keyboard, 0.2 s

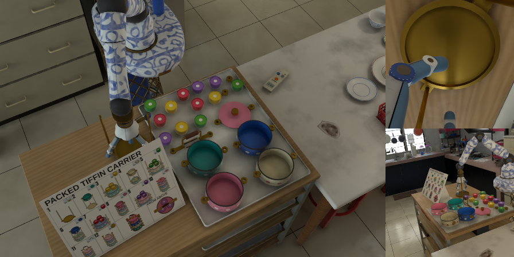R -250 1371 828, 0 100 0, 6 0 -100, 118, tips 0 -11 146, 82 48 140, -83 48 140. Base. Camera 1419, -1 84 55, 100 1 0

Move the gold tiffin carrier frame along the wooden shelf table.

> x1 thumb 0 14 -11
